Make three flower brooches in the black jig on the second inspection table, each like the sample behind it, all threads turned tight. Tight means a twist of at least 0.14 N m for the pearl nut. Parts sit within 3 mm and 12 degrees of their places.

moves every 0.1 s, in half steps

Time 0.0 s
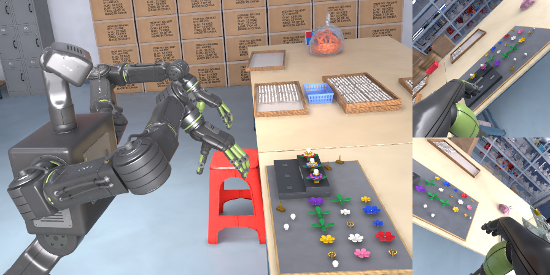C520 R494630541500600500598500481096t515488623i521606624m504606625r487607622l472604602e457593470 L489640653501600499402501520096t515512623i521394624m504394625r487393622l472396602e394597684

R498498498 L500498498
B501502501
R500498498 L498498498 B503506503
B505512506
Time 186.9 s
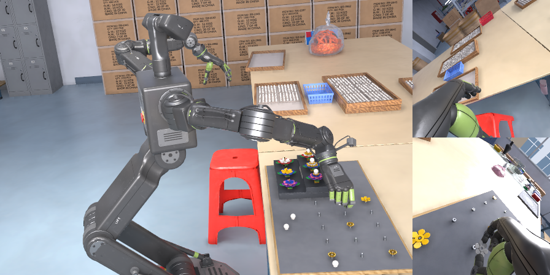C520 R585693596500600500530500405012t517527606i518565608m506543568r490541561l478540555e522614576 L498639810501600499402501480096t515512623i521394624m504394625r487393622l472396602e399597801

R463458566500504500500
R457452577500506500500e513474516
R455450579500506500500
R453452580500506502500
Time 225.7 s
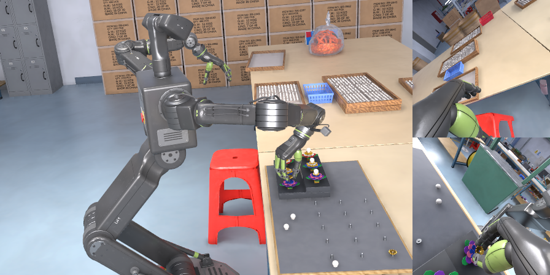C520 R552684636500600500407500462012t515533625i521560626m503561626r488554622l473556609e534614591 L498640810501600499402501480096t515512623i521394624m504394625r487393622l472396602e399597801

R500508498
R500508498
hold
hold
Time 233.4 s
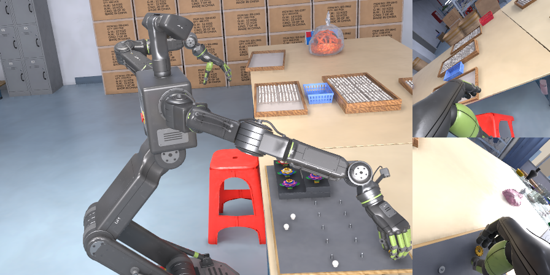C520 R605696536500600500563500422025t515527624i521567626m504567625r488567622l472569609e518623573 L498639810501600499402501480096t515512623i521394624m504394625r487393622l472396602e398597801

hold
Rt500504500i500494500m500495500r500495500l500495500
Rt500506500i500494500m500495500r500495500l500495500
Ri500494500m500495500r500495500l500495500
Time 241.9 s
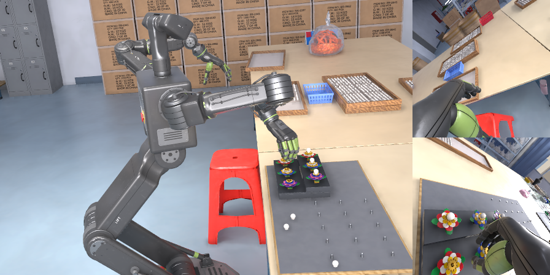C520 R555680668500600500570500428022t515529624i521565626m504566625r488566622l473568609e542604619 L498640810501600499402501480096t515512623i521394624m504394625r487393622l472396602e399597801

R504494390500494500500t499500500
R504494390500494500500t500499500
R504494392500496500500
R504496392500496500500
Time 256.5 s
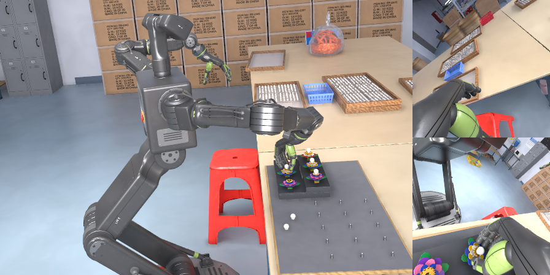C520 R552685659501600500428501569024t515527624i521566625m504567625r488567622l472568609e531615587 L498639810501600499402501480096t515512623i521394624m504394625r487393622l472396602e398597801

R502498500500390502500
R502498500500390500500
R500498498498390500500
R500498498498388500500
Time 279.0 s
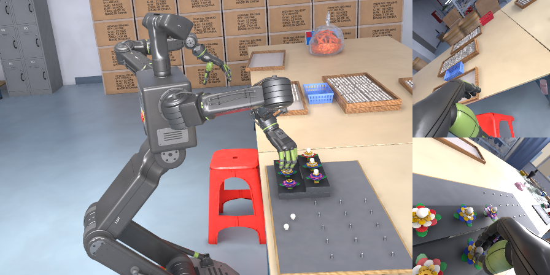C520 R553685660500600500556500417009t514535624i521558625m504560625r488554622l472556610e541605612 L498640810501600499402501480096t515512623i521394624m504394625r487393622l472396602e398597801

R501500496498598500500i500497499m500499500e510506543
R501498496500600500500t502506499e507502531
R499500496500600500500m500498500
R499500496500598500500i499496499
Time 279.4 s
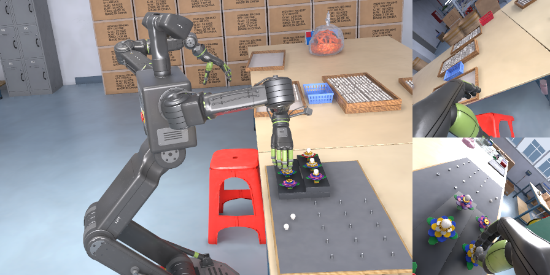C520 R553685660500600500483500401008t514536624i521558625m504560625r488554622l472556610e543607619 L498640810501600499402501480096t515512623i521394624m504394625r487393622l472396602e399596801

R499500496500598498500e501518494
R499500494500600498500
R497500496502598500500
R497500496502598500500
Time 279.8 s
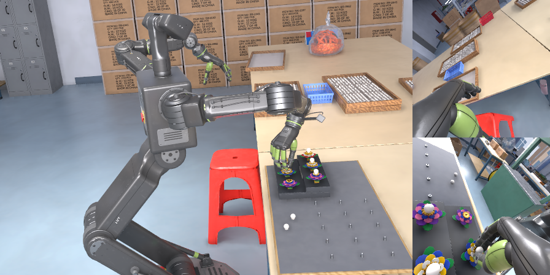C520 R553685660500600500420500440008t514536624i521558625m504559625r488554622l472556610e543611615 L498640810501600499402501480096t515512623i521394624m504394625r487393622l472396602e398597801

R499500496500598500500e489508455
R497500496500598500500t503506498
R497500496502600498500
R497500496502600498500
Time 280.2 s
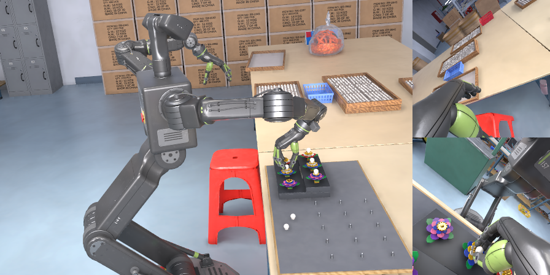C520 R553685659500600499401500512008t515536624i521558625m504559625r488554622l472556610e539612603 L498640810501600499402501480096t515512623i521394624m504394625r487393622l472396602e399597801

R498500498500598500500
R498500498500598500500
R498500498502598498500
R498500498502600498500
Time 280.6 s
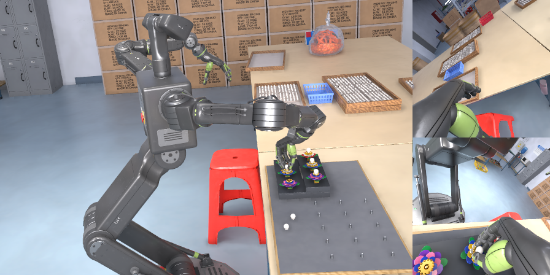C520 R553685659500600499435501576008t515536624i521558625m504559625r488554622l472556610e530613586 L498640810501600499402501480096t515512623i521394624m504394625r487393622l472396602e399597801

R498498500502592500500t502504499i500497499
R498498500502556500500t500501500i500499500
R500500500500520500500t500499500i500501500m500501500r500501500l500501500
Rt500497500i500503500m500503500r500504500l500504500
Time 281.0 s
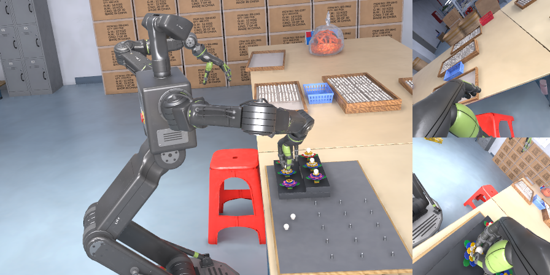C520 R552685659500600500475500597009t515535624i521559625m504559625r488555622l472556610e523611578 L498639810501600499402501480096t515512623i521394624m504394625r487393622l472396602e398597801

Rt500495500i500505500m500506500r500506500l500506500
R500498500t500493500i500508500m500506500r500511500l499511500
Ri500505500l500509500
Rr500506500
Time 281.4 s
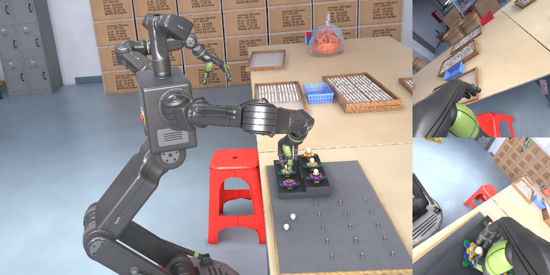C520 R553685659500600499475500597023t515528624i521566625m504566625r488565622l471567610e523611578 L498640810501600499402501480096t515512623i521394624m504394625r487393622l472396602e399597801

R500500500500492500500
R500500498500454500500
R501500496500412500500
R502500500500392500500
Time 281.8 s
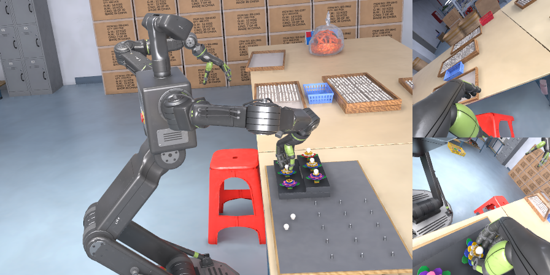C520 R553685659500600499444501583024t515527624i521566625m504566625r488567622l472568610e528613584 L498639810501600499402501480096t515512623i521394624m504394625r487393622l472396602e399597801

R502498500500388500500
R502498500500390502500e550500590
R502498500498390502500
R500498498498388500500
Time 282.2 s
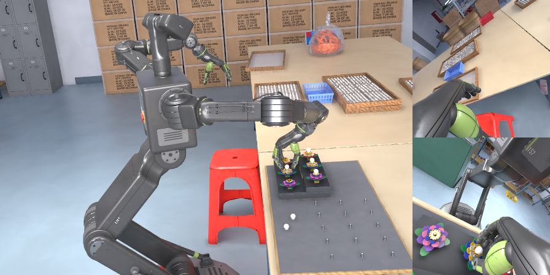C520 R553685659500600500401500514024t515527624i521566625m504566625r488567622l472568610e539614602 L498640810501600499402501480096t515512623i521394624m504394625r487393622l472396602e399597801

R500500498500390500500
R502500498500390500500
R502498498498388498500e512482555
R500498500498388498500
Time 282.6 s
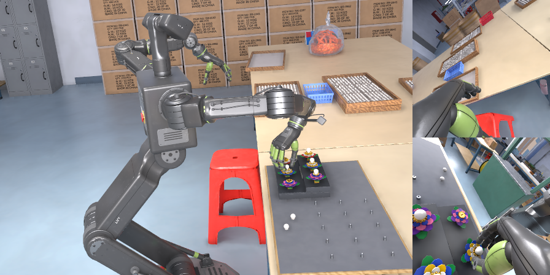C520 R553685660500600501423500436024t515527624i521566625m504566625r488567622l472569610e543612615 L498640810501600499402501480096t515512623i521394624m504394625r487393622l472396602e399597801

R500498500498390500500e502458538
R500498500500390500500
R500496500500392500500e495462509
R500498498500392500500
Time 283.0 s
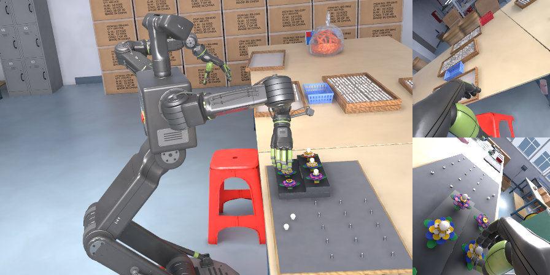C520 R553685660500600500496500400024t515527624i521566625m504566625r488567622l472569610e542604620 L498640810501600499402501480096t515512623i521394624m504394625r487393622l472396602e399597801

R498498498500390500500
R498500500500392500500
R498498500500392500500
R498498500500392500500
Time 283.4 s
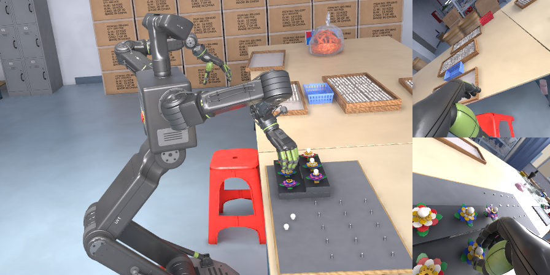C520 R553685660500600500572500430024t515527624i521566625m504566625r488567622l472569610e540599612 L498640810501600499402501480096t515512623i521394624m504394625r487393622l472396602e399597801

R498498498500400500500e473508413
R498498498500436500500
hold
hold
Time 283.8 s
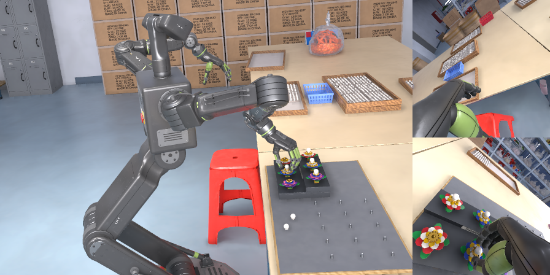C520 R553685660500600499596500472024t515527624i521566625m504566625r488567622l472569610e536600600 L498639810501600499402501480096t515512623i521394624m504394625r487393622l472396602e399597801

R502500500500500500500
hold
hold
hold
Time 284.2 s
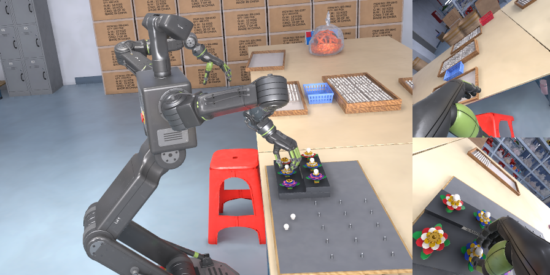C520 R553685660500600499596500472024t515527624i521566625m504566625r488567622l472569610e536600600 L498640810501600499402501480096t515512623i521394624m504394625r487393622l472396602e399597801

hold
hold
R497500496t500505500i500495500m500495500r500495500l501494500
hold
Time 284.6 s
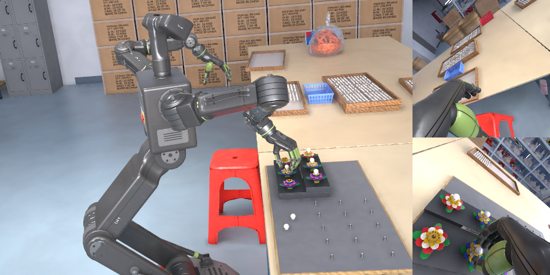C520 R553685660500600499596500472020t515529624i521564625m504564625r488564622l472565610e536600600 L498640810501600499402501480096t515512623i521394624m504394625r487393622l472396602e399597801

Ri500495500m500495500r500494500l500494500
Rt500504500i500495500m500495500r500495500l500496500
hold
Rt500504500
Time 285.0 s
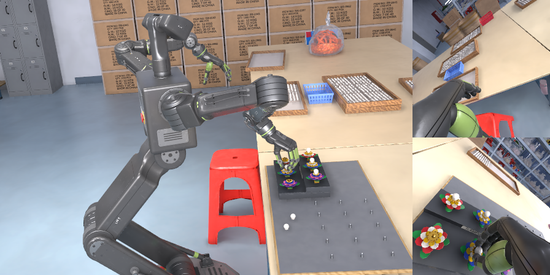C520 R553685660500600499596500472011t515533624i521559626m504558625r488559622l473560610e536600600 L498640810501600499402501480096t515512623i521394624m504394625r487393622l472396602e399597801

Rt500503499i500498499m500500499r500495500l500496500
hold
R502498498500508500500t500504499i500496499m500498500r500495500l500495500
R502498498502542500500t501504499
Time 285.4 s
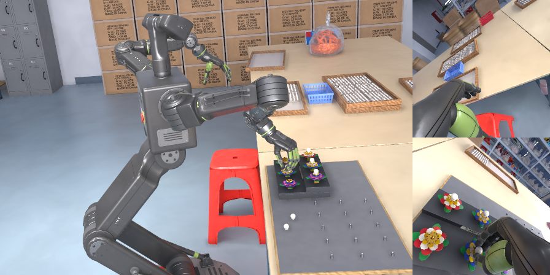C520 R553685660500600500594500466009t514534624i521559625m504558625r488553622l472556610e536600601 L498640810501600499402501480096t515512623i521394624m504394625r487393622l472396602e399597801

R502500498502580500500
R502500498500598500500
R502500498498600500500
R502500498498600500500t502505499i499497499e517520546
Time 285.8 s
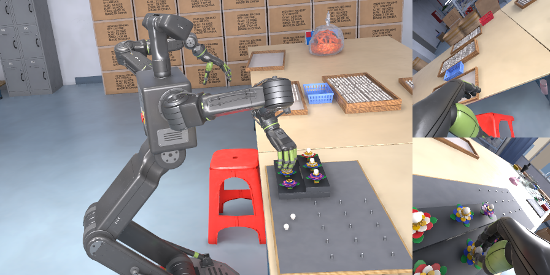C520 R553685660500600500548500412008t514534624i522558625m504557625r488553622l472554610e541605612 L498640810501600499402501480096t515512623i521394624m504394625r487393622l472396602e399597801

R501500496500600500500e510504543
R501500496500598498500t502506499i499496499m501498499r500499500l500499500
R499498496500598498500e504514516
R499500496500600500500t502505499
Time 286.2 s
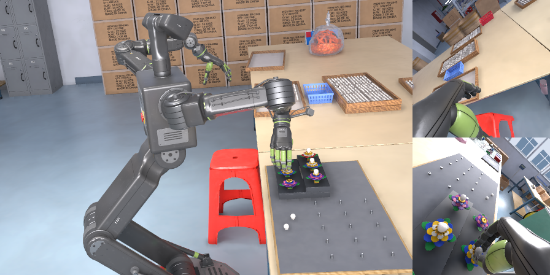C520 R553685660501600499475500403008t514534624i521558626m504557625r488552622l472554610e543607619 L498640810501600499402501480096t515512623i521394624m504394625r487393622l472396602e399597801

R499500496502600500500t502504499i500497499m500499499
R499500496502600500500t502503499
R499500496500598500500t502502499i500498499
R499500496500600500500m500499500e493508465
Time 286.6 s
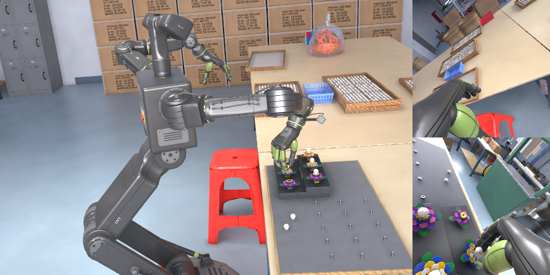C520 R553685659500600500415500447009t515534624i521558625m504557625r488552622l472554610e543612614 L498640810501600499402501480096t515512623i521394624m504394625r487393622l472396602e399597801

R497500496500598500500t502504499
R497498496500598498500t502507498i500497499
R497500496502600498500t502508498i500496499m500498499
R497500496502600498500
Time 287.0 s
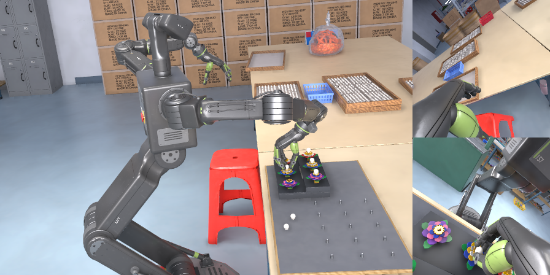C520 R553685659500600499402500521008t515535624i522558625m504557625r488552622l472554610e539613602 L498640810501600499402501480096t515512623i521394624m504394625r487393622l472396602e399597801

R497500496502598500500i499496499
R497500496502598498500
R498500498500600498500m500497499
R498500498500600498500
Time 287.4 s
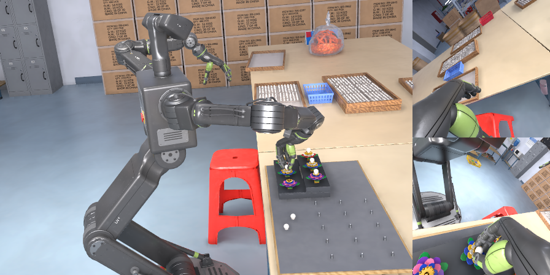C520 R553685659499600499443501582008t515535624i521558626m504557625r488552622l472554610e530613586 L498640810501600499402501480096t515512623i521394624m504394625r487393622l472396602e398597801

R498500498502592498500t501505499i500497499m500498499
R498498498502556498500t500501500i500499500m500499500
R498500498502518498500t500499500i500501500m500501500r500501500l500501500
Rt500497500i500503500m500504500r500504500l500504500
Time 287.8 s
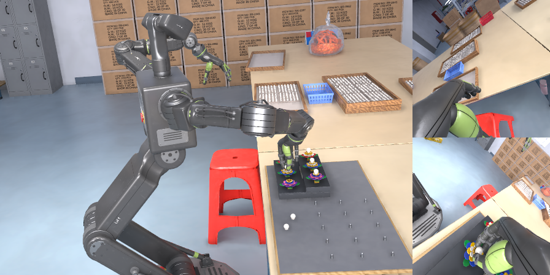C520 R552685659500600500475500597010t515534624i521559626m504558625r488552622l472554610e523612578 L498639810501600499402501480096t515512623i521394624m504394625r487393622l472396602e398597801

Rt500495500i500505500m500506500r500506500l500506500
Rt500493500i500509500m500509500r500515500l500511500
R500500498500500500500t500496500i500506500m500506500r500512500
Rl501507500
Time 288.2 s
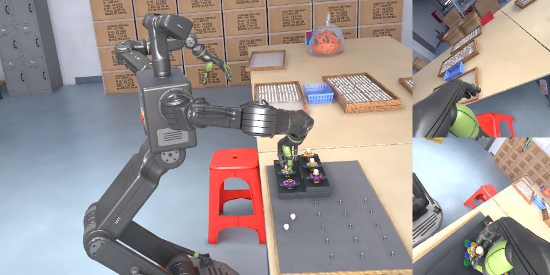C520 R552685659500600500475500597024t514528624i521567626m504567625r488566622l472565610e523612577 L498640810501600499402501480096t515512623i521394624m504394625r487393622l472396602e399597801

Rl500505500
hold
R500498500500492500500
R500498498500454500500
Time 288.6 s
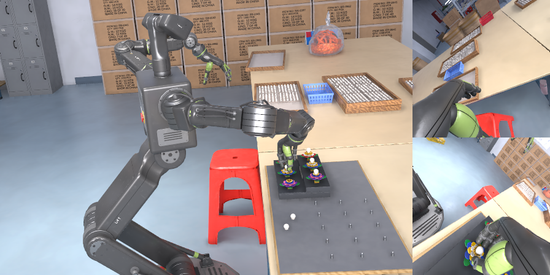C520 R552685659500600499468501595024t515528624i521567626m504567625r488567622l472569610e523612578 L498639810501600499402501480096t515512623i521394624m504394625r487393622l472396602e399597801

R502500498500414500500
R502500500500396500500
R502498500500394502500
R502498500500392502500
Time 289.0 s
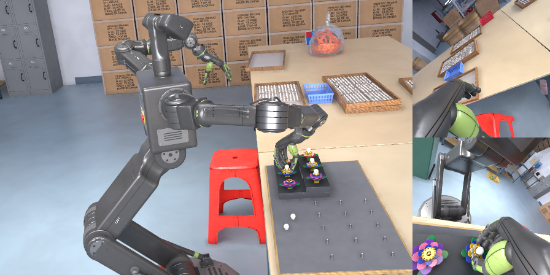C520 R553685659500600500411500546024t515528624i521567626m504567625r488567622l472569610e534615591 L498640810501600499402501480096t515512623i521394624m504394625r487393622l472396602e398597801

R500498500498390500500e541494585
R502498498498390500500
R502498498498392500500
R502498500500392500500
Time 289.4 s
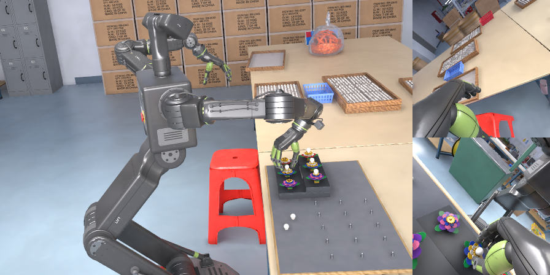C520 R553685659500600500406500466024t515528624i521567626m504567625r488567622l472569610e541615608 L498640810501600499402501480096t515512623i521394624m504394625r487393622l472396602e399597801

R502498500500392498500e512480553
R500498500498392498500
R500498498498392498500e504462540
R500498500500392500500
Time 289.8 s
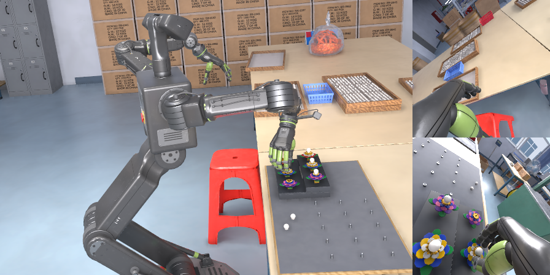C520 R553685659501600500461500408024t515528624i521567626m504567625r488567622l472569610e543609618 L498640810501600499402501480096t515512623i521394624m504394625r487393622l472396602e399597801

R500498500500394500500e498468510
R500498498500392500500
R498498500500394500500
R498498500500394500500
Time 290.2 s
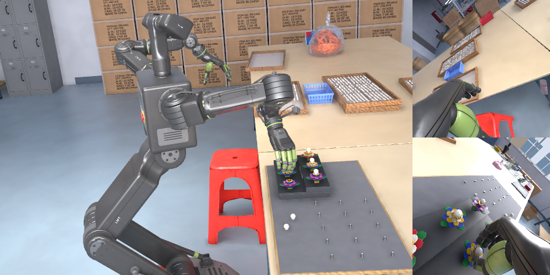C520 R553685660500600500541500409024t515528624i521567626m504567625r488567622l472569610e542603617 L498640810501600499402501480096t515512623i521394624m504394625r487393622l472396602e399597801

R498498500500402500500
R498498498498438500500
hold
hold
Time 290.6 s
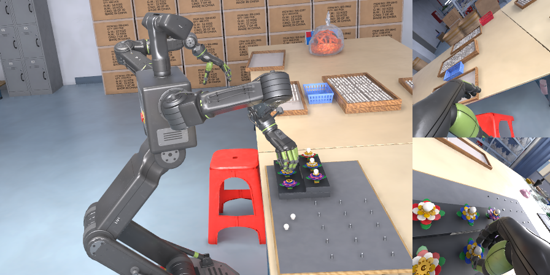C520 R553685660500600499572499430024t515528624i521567626m504567625r488567622l472569610e540600612 L498640810501600499402501480096t515512623i521394624m504394625r487393622l472396602e399597801

hold
R500500500
R500500500t500505500i500494500m500495500r500494500l500494500
hold
